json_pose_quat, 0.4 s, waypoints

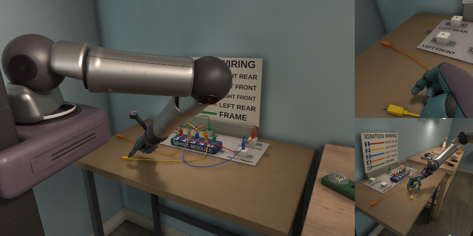R 472 100 40, -15 68 -72, 98 17 -5, 26, tips 14 19 124, 15 75 126, 6 44 74, -10 41 66, -21 39 59. Base. Camera -294 -489 503, 84 43 -33, 44 -90 -5
{"arm": {"position": [0.472, 0.100, 0.040], "rotation": [0.301, -0.602, -0.705, -0.224], "gripper": 0.026, "thumb": [0.014, 0.019, 0.124], "index": [0.015, 0.075, 0.126], "middle": [0.006, 0.044, 0.074], "ring": [-0.010, 0.041, 0.066], "little": [-0.021, 0.039, 0.059]}, "base": [0.000, 0.000, 0.000]}

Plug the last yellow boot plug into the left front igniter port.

{"arm": {"position": [0.468, 0.119, 0.020], "rotation": [0.299, -0.598, -0.709, -0.227], "gripper": 0.016, "thumb": [0.015, 0.026, 0.124], "index": [0.015, 0.066, 0.126]}}
